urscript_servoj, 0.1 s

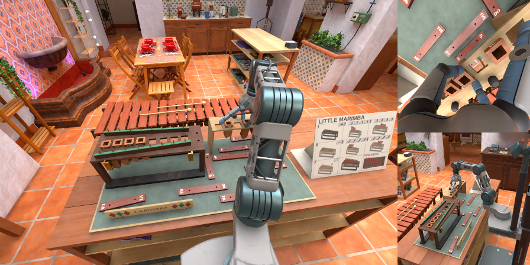R joints 16 1 18 83 -1 78 -16, 607 -164 211, 0 0 -100, 100 0 0, 33, tips 0 -12 158, 126 0 136, 0 40 158, -126 0 136. Torso joints 586. Base. Head -8 43. Camera 22 152 723, 73 -10 -68, -14 -99 0
servoj([0.2875, 0.0101, 0.3208, 1.4515, -0.0159, 1.3670, -0.2870])
rq_move(202)
set_thumb([0.000, -0.012, 0.158])
set_index([0.126, 0.000, 0.136])
set_middle([0.000, 0.040, 0.158])
set_ring([-0.126, 0.000, 0.136])
set_torso([0.586])
set_base([0.000, 0.000, 0.0000])
set_head([-0.1383, 0.7488])

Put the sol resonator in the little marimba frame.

servoj([0.2873, 0.0111, 0.3161, 1.4093, -0.0201, 1.4135, -0.2835])
rq_move(226)
set_thumb([0.000, -0.006, 0.155])
set_middle([0.000, 0.028, 0.154])
set_base([0.000, 0.000, -0.0002])
